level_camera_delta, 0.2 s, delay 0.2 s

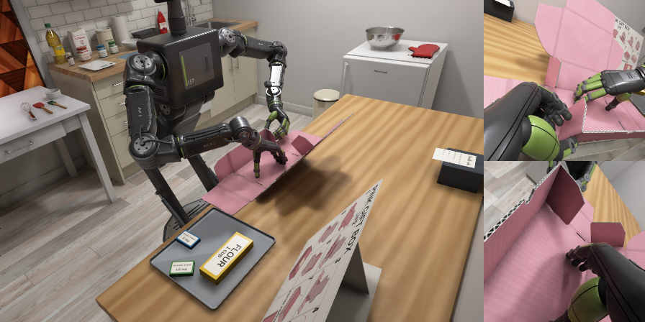R 47 664 953, 11 99 -11, 71 0 71, 96, tips 15 -9 123, 22 112 122, 4 107 124, -13 105 122, -28 103 103. L 73 620 1136, -55 44 -71, -79 1 61, 24, tips 14 -26 124, 21 -66 125, 3 -65 125, -12 -66 121, -29 -68 109. Base. Camera 1519, -4 55 83, 100 7 0

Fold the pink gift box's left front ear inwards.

R494510496502500500500t506490496i499493503m500498503r500502500l500501500 L533497537500501499523t500511500i500488500m500488500r500488500l501487500 B500499499
